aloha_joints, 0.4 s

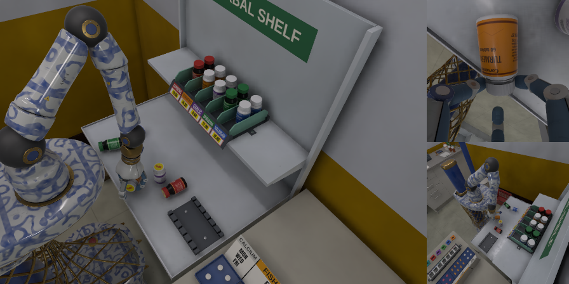R joints -19 45 -28 141 59 21 15, 274 -40 792, -23 0 -97, 21 -98 -5, 48, tips 0 -26 146, 28 17 148, -32 19 146. Torso joints 569. Base. Camera 142 -658 1728, 42 50 -76, 81 -59 5
[-0.326, 0.787, -0.481, 2.459, 1.023, 0.372, 0.260, 0.34, 0.000, -0.026, 0.146, 0.028, 0.017, 0.148, -0.032, 0.019, 0.146, 0.569, 0.000, 0.000, 0.000]

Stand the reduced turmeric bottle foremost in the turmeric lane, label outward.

[-0.796, 0.614, -0.832, 2.399, 0.575, 0.588, 0.526, 0.23, 0.000, -0.022, 0.145, 0.025, 0.013, 0.146, -0.032, 0.019, 0.146, 0.569, 0.000, 0.000, 0.000]
